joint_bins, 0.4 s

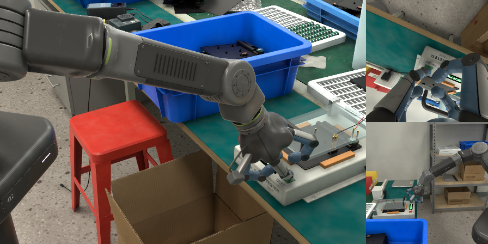R joints -144 -58 -115 101 103 -34 132, 618 165 805, 44 28 -86, -37 92 11, 5, tips 0 2 146, 23 0 109, 0 23 108, -23 0 109. Camera 648 -595 1382, -25 81 -53, 96 28 -2

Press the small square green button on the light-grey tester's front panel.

154 144 159 138 153 109 110 15 128 129 127 128 128 128 128 128 128 128 128 128
